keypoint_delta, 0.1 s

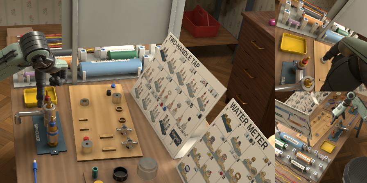R -225 755 1105, 0 100 0, 23 0 97, 83, tips 19 -13 147, 20 125 148, 8 53 90, -13 48 79. Base. Camera 929, 5 55 83, 100 -9 0

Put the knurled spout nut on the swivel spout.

R501493502500500505501500496t500503501i500498501m500500499r500500499 B500500500
